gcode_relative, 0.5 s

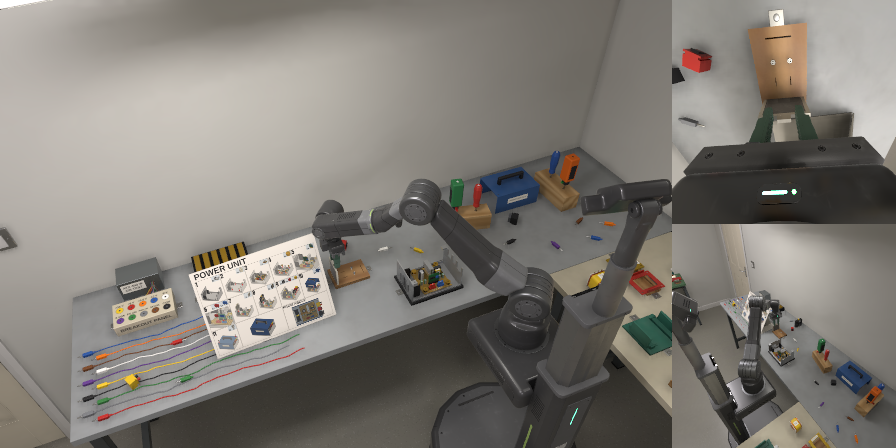R 546 447 96, 0 0 -100, -100 0 0, 31. Base. Camera -724 793 1470, 71 -20 -67, -34 -94 -8

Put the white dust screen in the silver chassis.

G91 G1 X-0.2 Y0.3 Z11.9 A0.0 B0.0 C0.0 S0.0
